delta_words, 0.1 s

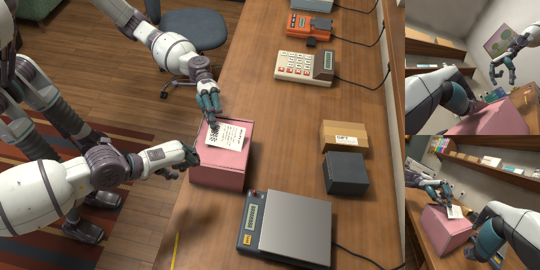R -48 834 613, 40 89 23, 84 -45 29, 31, tips 21 22 153, 21 94 155, 9 54 93. L 35 844 791, 20 51 -84, -16 86 48, 0, tips 22 -51 152, 25 -67 155, 9 -56 80. Base. Camera 1743, 0 75 66, 100 0 0

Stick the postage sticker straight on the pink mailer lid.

R right 15 up 9 away 13 tipaway 2 cw 4 tipleft 4 open 1t500500500i500500500m500500500 L down 1t502496499i500505499m500501501 B500500500
